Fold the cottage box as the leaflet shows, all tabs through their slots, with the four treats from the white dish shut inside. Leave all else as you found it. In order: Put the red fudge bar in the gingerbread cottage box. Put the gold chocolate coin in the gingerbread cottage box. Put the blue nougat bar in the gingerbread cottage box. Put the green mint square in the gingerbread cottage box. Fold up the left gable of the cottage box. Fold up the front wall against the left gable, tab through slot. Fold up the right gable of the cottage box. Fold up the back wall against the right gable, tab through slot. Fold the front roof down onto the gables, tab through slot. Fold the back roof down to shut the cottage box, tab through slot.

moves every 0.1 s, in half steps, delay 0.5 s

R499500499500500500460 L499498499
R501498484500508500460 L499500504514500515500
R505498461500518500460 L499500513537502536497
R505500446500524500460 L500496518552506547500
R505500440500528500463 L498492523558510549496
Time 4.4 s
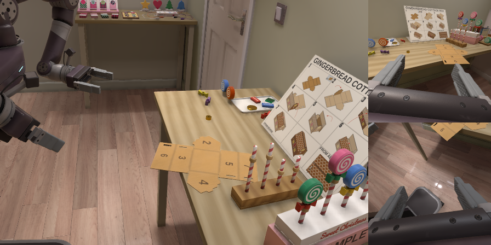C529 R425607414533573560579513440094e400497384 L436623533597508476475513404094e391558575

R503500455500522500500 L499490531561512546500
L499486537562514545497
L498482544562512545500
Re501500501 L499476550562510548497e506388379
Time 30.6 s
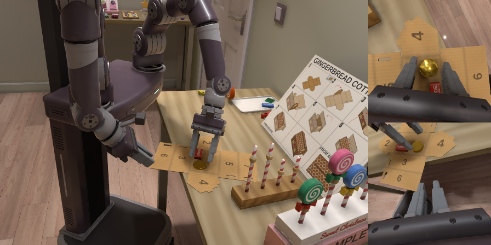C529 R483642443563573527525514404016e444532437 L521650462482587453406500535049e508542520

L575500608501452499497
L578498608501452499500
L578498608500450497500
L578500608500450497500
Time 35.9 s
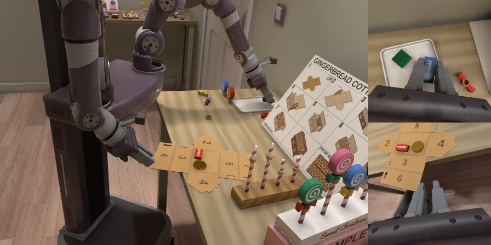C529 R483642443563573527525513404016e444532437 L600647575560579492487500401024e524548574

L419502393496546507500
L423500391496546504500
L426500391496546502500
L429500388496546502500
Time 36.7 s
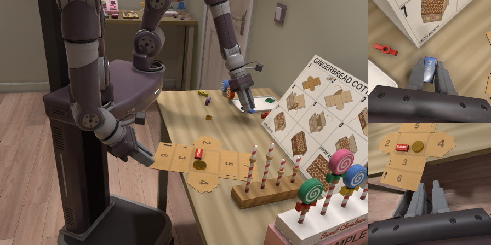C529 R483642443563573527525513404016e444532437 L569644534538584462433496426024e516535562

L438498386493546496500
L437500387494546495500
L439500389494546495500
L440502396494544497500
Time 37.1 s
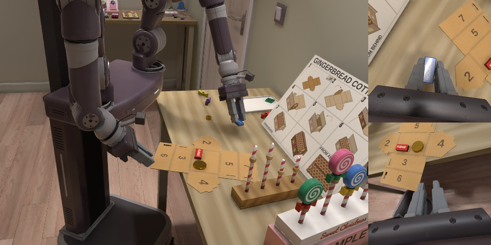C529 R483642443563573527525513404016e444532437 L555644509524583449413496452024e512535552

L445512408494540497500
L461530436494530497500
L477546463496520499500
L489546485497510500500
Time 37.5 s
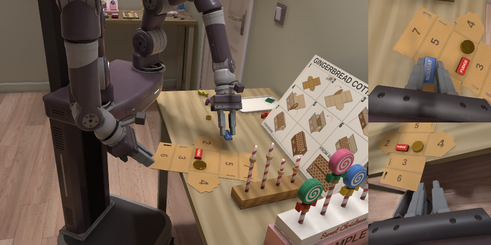C529 R483642443563573527525513404016e444532437 L542644484508581442401498484024e510537540

L497534497
L499518501499502499500
L497510503500502500508
L499504501500500500500
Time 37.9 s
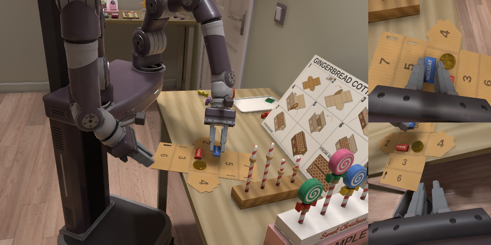C529 R483642443563573527525513404016e444532437 L533649466494579439400500509024e510543528

hold
hold
hold
hold
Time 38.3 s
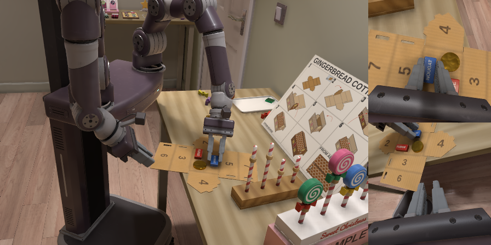C529 R483642443563573527525513404016e444532437 L532656465492579439401500513024e513550525

hold
hold
L499498504
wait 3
L500480503
L500460506
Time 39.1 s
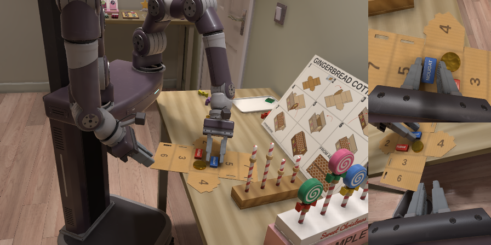C529 R483642443563573527525514404016e444532437 L532656465492579439401500513032e513550524

L508454524500494500500
L520456547500488500512
L531470576500482500500
L541486598501478501500
L547496609501476501500
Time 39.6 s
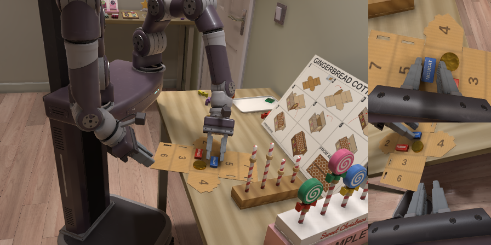C529 R483642443563573527525514404016e444532437 L532653465492579439401500513032e513549525

L549500613501476501493
L552500613501476501500
L554500610503474500500
L558500609503474500500
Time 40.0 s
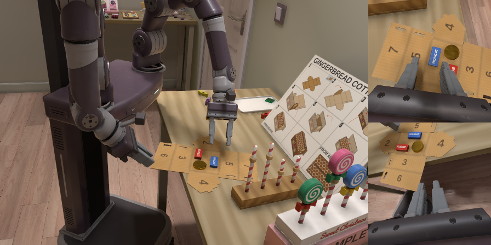C529 R483642443563573527525514404016e444532437 L537646478499579439400500502044e511541533

L561500608503476500500
L565500607503476500500
L567500605503474500500
L570498605503474500500
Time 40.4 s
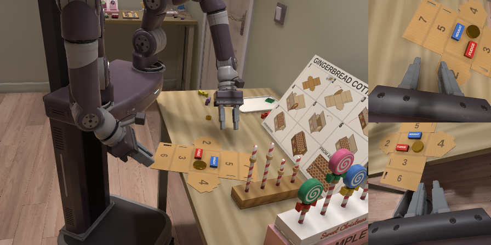C529 R483642443563573527525514404016e444532437 L548645502509579439401499484037e514538547

L571500604504474501500
L571500604504474501500
L574500604503474500500
L574498604501474499500
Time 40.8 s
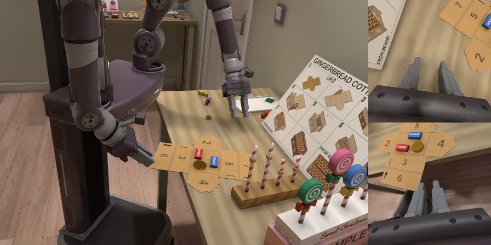C529 R483642443563573527525514404016e444532437 L562645525520580443406499466037e518538560

L574498604503474500500
L574498604503474500500
L574500604503474500500
L572502602503474500500
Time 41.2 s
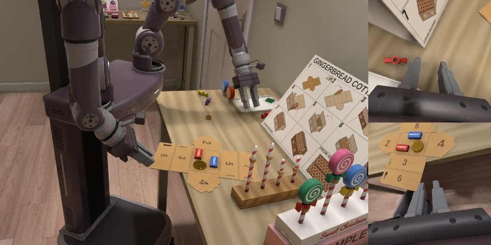C529 R483642443563573527525513404016e444532437 L577645548529581449414499449037e523540572

L566504597503476500500
L553518579501478499500
L539530556501482499500
L521522530
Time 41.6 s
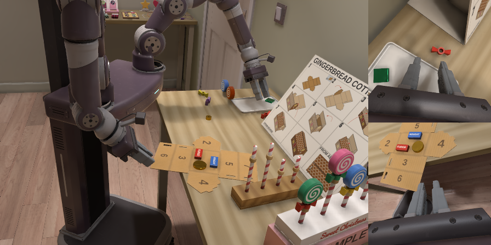C529 R483642443563573527525513404016e444532437 L593645570538581456425499434037e528544582

hold
hold
hold
hold
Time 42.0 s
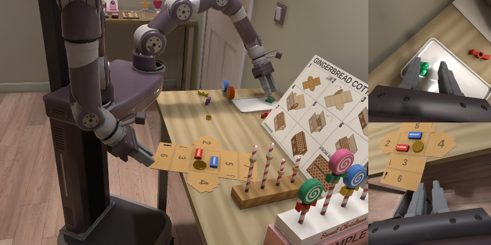C529 R483642443563573527525513404016e444532437 L605648589544582463437499423037e533552591

hold
L497498497
hold
hold
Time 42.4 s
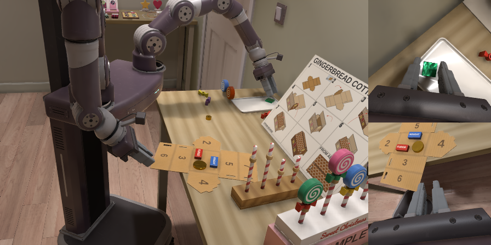C529 R483642443563573527525513404016e444532437 L607650591545582464438499421037e535555593

hold
L496514499
L493528496
L494528497
L497522500
L497512500
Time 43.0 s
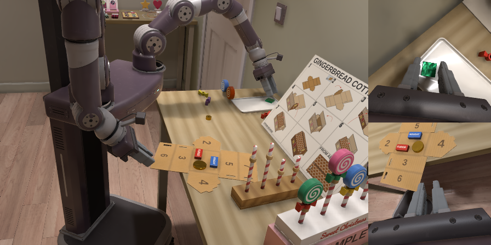C529 R483642443563573527525513404016e444532437 L607650591545582464438500421037e535555592

hold
hold
hold
L499498499500502500497
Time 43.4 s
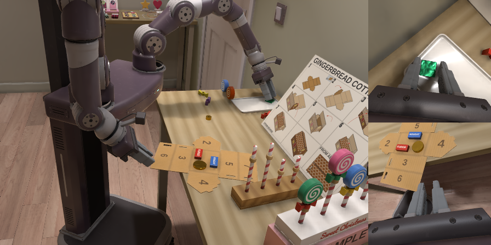C529 R483642443563573527525513404016e444532437 L607655590545582464438499421037e536558593

L499498499500502500496
hold
hold
hold
hold
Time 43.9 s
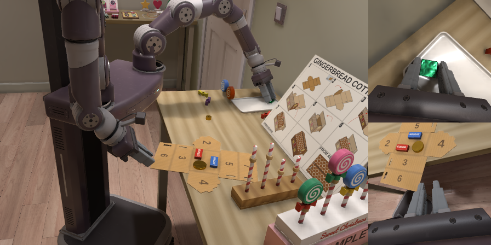C529 R483642443563573527525513404016e444532437 L607656590545582465438500421037e536559593

L499480501
L497460500
L491446489500504500500
L481444473500508500500
L464458447500516500500
L447476421500522500500
L437490406500524500500
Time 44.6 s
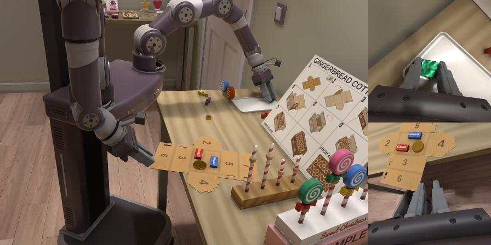C529 R483642443563573527525513404016e444532437 L607655590545582464438500422033e536559593

L432496399500526500500
L429498396499528501500
L428498398497528500500
L428498398497528500500
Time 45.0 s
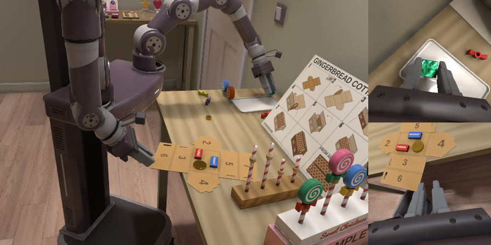C529 R483642443563573527525513404016e444532437 L603645584542582462433500426033e532549589

L428500398499526501500
L428500398499526501500
L429498399499528501500
L429498399499528501500
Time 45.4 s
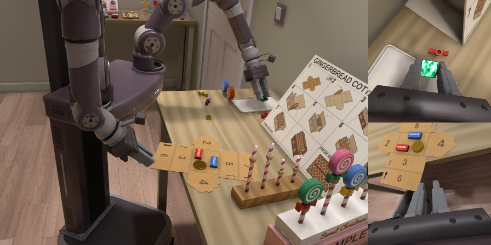C529 R483642443563573527525513404016e444532437 L589644563535582455420500439033e527542579

L429500399499528501500
L429498399499526499500
L429498399499526499500
L428498401499528501500
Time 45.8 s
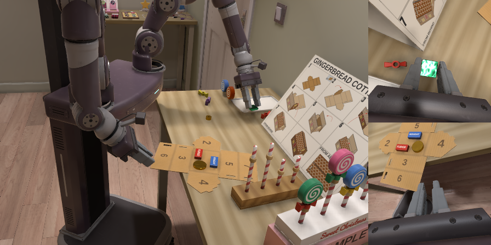C529 R483642443563573527525513404016e444532437 L574644540525582449410500456033e522538569

L428500401499528501500
L431500400497526500500
L431500403497526500500
L436504410499526501500
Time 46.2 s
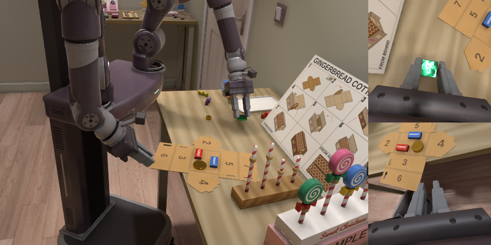C529 R483642443563573527525513404016e444532437 L559644518515582445403500474033e517536557

L445514421499522501500
L462532447499516501500
L479548473497512500500
L491544489
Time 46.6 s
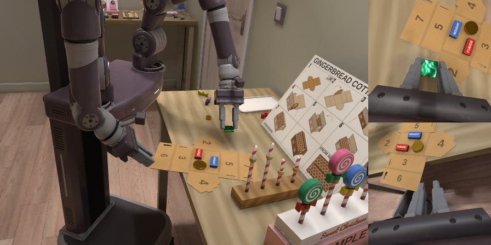C529 R483642443563573527525513404016e444532437 L544644495504582443400500494033e512537545

L496532499
L497518503
L500508503500500500508
hold
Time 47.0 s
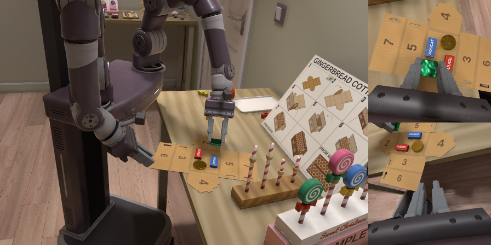C529 R483642443563573527525513404016e444532437 L533648479494582444400499510033e510541534

hold
L499500501
hold
hold
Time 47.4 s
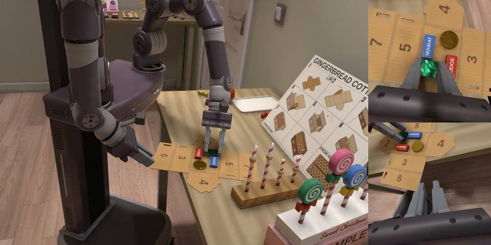C529 R483642443563573527525513404016e444532437 L532656477492582443401500513033e513547531

hold
hold
hold
L499498504
L500498506
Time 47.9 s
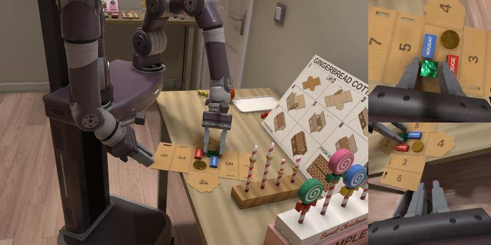C529 R483642443563573527525514404016e444532437 L532656477492582443401500513041e513547530

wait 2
L499498501
R503498505500496500500 L499494501
R521500521494480500500 L499480501
R542502540492460500500 L500466503501504499504
R551502548490452499500 L499462510504520493500
R552502547489450501500 L497466516509536487506
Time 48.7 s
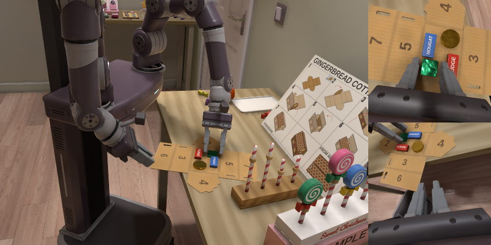C529 R483642443563573527525513404016e444532437 L532656478492582443401500513041e513547531

R551502545489450501500 L494476522512546484500
R551502545490450499500 L494488527510550482505
R551502545490450499500 L495496530512550481500
R549504544490452499500 L495498530513550482506
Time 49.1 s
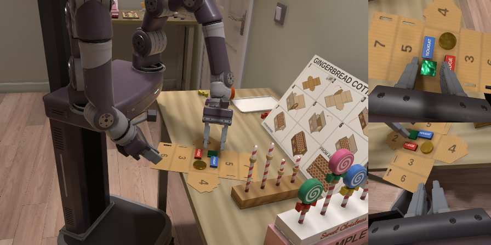C529 R489643449556575536544510411016e450532439 L532651478492583444401501516045e512544532

R543512539490456499500 L495498530513552482500
R534518531493462499500 L496498531513552482505
R519512517496478499500 L496498531512550481500
L496496529512550481505
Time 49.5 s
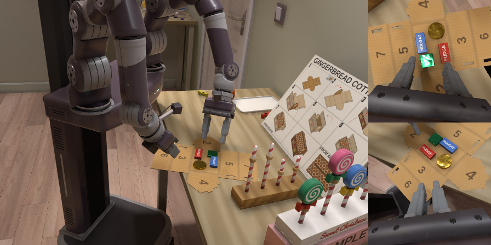C529 R501644458539578548574504433016e463532444 L531647483485588455413510549055e511539533

L496496529513550482500
L497496530513550482505
L499498531512548481500
L499498528512548481504
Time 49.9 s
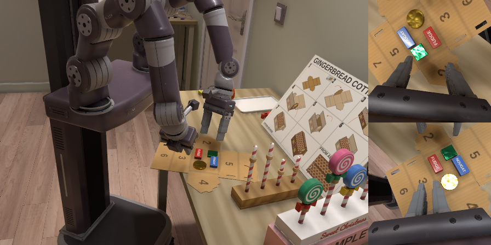C529 R509647466524582553591501458016e475534449 L530647489484594470440515579066e510536532

L499506526513550482500
L500512521512546484500
L499510513507528490500
hold
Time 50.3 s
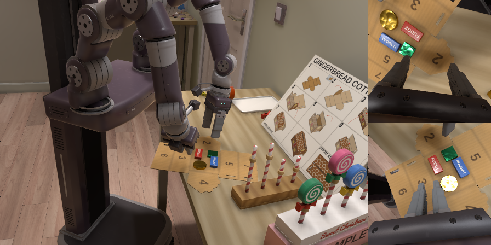C529 R510647466524582552591500459016e476535450 L530647495489598485476513596076e507534532

hold
hold
hold
hold
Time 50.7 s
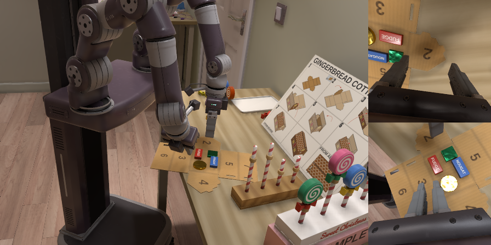C529 R510647466524582552591500459016e476535450 L530649500498600495511505599080e504533531

R497498503
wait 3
R499522504 L497520506
R497546506500502500500 L495540509
R499546504 L496542507500498500500
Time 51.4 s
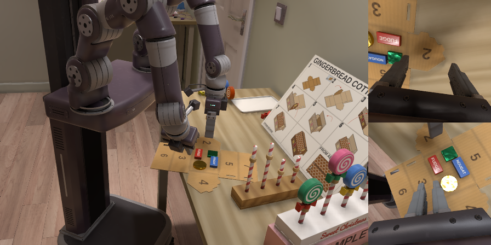C529 R509647466524582552591500459016e476535450 L530649500499600496513505599080e504533531

R500536503 L497534506
R497526503 L497526503
R497518503 L497516503
L499508501
R499510501
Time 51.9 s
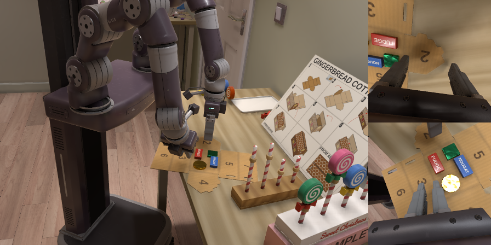C529 R509652467524582552591500458016e479539448 L529653501499600496513504599080e506536529

hold
hold
R499506501 L500504494500502500500
R499504501 L501504487
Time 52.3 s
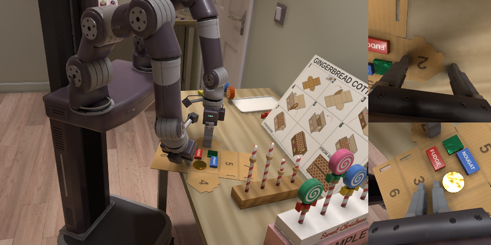C529 R509658467524582552591500458016e481544446 L529659502499600496512504599080e508540527

L501502484497502500500
L501502487
L500496492
L500492497
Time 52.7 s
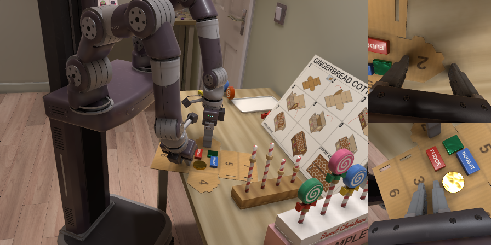C529 R509658467525581552591500458016e481544446 L529659502499600496512504599079e508540526

L500492506
L501496511
L500502508
L499508501
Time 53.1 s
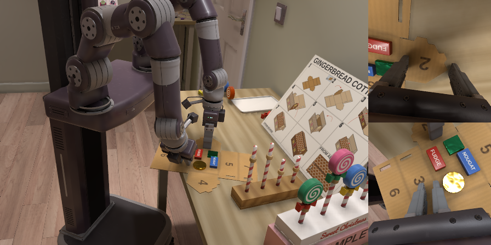C529 R509658467525582552591500458016e481544446 L529660500500600497513503599080e508541525

L498506493
L497502489
L498494490
L497484495
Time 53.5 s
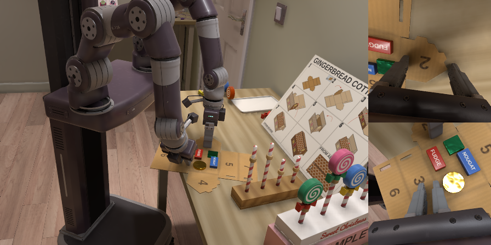C529 R509658467524582552591500458016e481544446 L529659500499600496513504599080e508540526

L498472496
L497464495
L498458490
L498454485
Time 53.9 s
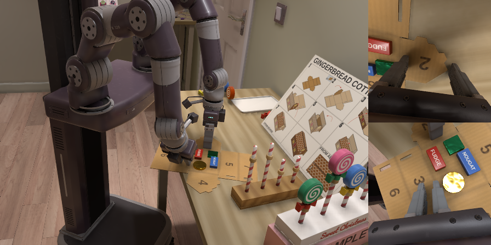C529 R509658467524582552591500458016e481544446 L529660500500600497513503599080e508541525

L496452478500500497500
L496454472498500496500
L495460466497500492500
L496466462498500487500
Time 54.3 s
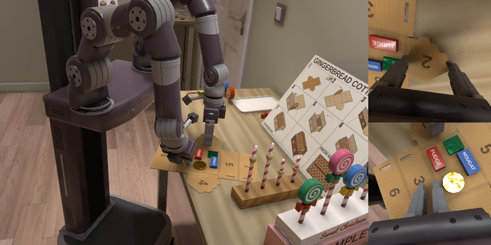C529 R509658467524582552591500458016e481544446 L529654499500600496513504599080e506537527

L504482463501500484500
R497504503500500500500 L512498465503500484500
L510504477502500489500
hold
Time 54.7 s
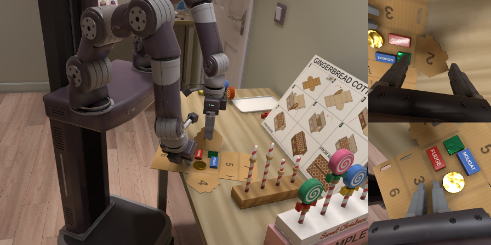C529 R509658467525582552591500457016e481544446 L529645494501600496513504599080e501532529

hold
L499498501500500500460
L499498501500500500460
L499498501500500500460
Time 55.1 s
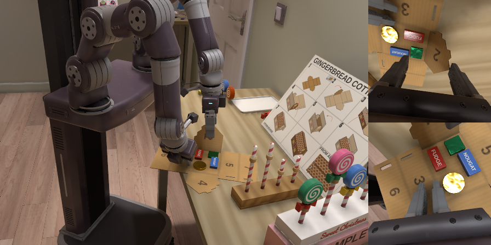C529 R509658467525582552590500457016e481544446 L529641486512599498513501599080e497532526

L499500501500500500460
L499500501500500500461
hold
L500498503
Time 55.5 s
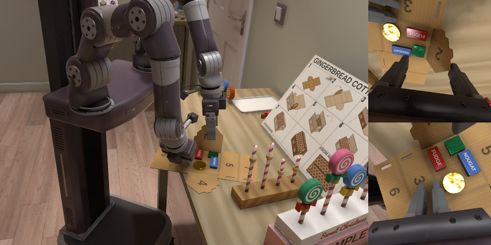C529 R509658467525582552590500457016e481544446 L530641485514599498513500599078e497532525

hold
hold
R489482506499498501500
R475462510499494501493
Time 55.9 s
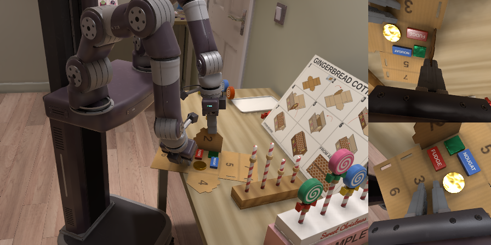C529 R510658467525582552590499457016e481544446 L530641485514599498513500599001e497532525

R446466519500486500500
R415484526500476500500
R400494531501472501500
R400500531501472501492
R421514526500476500500
